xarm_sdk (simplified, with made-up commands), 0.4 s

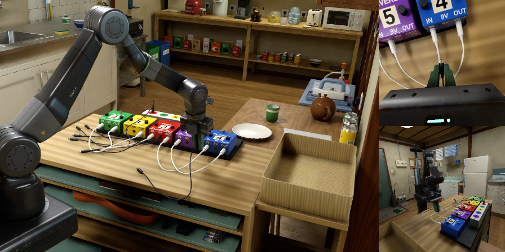R 657 -219 86, 26 2 -97, 7 -100 0, 11. Base. Camera -536 -970 720, 77 52 -37, 57 -82 5
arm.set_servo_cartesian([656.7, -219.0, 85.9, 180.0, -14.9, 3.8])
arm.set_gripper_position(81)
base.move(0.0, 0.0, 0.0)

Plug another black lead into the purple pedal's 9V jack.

arm.set_servo_cartesian([695.6, -133.3, 71.7, 180.3, -15.0, 12.3])
arm.set_gripper_position(0)
